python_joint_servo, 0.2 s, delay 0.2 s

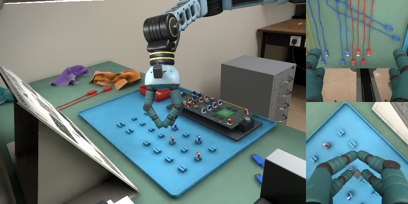R joints 82 56 -90 83 -84 60 -113, 595 -271 84, 29 31 -91, 73 -69 0, 0, tips 19 -6 131, 19 7 131, -19 16 131, -19 -15 131. L joints 96 27 -72 87 -85 111 -29, 489 103 266, 0 0 -100, 0 -100 0, 112, tips 19 66 131, 19 -66 131, -19 -66 131, -19 66 131. Torso joints 656. Base. Camera 890 140 381, -49 -75 -43, -81 58 -9
right.servo_j([1.440, 0.982, -1.566, 1.444, -1.466, 1.046, -1.975])
right.gripper.move(0.000)
right.move_thumb(0.019, -0.006, 0.131)
right.move_index(0.019, 0.007, 0.131)
right.move_middle(-0.019, 0.016, 0.131)
right.move_ring(-0.019, -0.015, 0.131)
left.servo_j([1.677, 0.478, -1.264, 1.515, -1.491, 1.930, -0.505])
left.gripper.move(0.112)
left.move_thumb(0.019, 0.066, 0.131)
left.move_index(0.019, -0.066, 0.131)
left.move_middle(-0.019, -0.066, 0.131)
left.move_ring(-0.019, 0.066, 0.131)
torso.move(0.656)
base.move(0.000, 0.000, 0.000)

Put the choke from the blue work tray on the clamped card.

right.servo_j([1.413, 1.414, -1.565, 1.971, -1.528, 1.025, -1.866])
right.move_thumb(0.019, -0.004, 0.130)
right.move_index(0.019, 0.005, 0.130)
right.move_middle(-0.019, 0.012, 0.130)
right.move_ring(-0.019, -0.012, 0.130)
left.servo_j([1.677, 0.478, -1.265, 1.513, -1.493, 1.929, -0.506])
